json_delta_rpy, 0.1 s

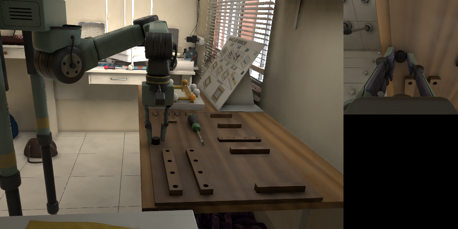R 512 -117 36, 0 0 -100, 100 6 0, 25. Base. Camera 492 -881 366, 7 94 -33, 100 -6 5

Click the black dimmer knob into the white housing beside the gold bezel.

{"arm": {"grip": 0.00}}
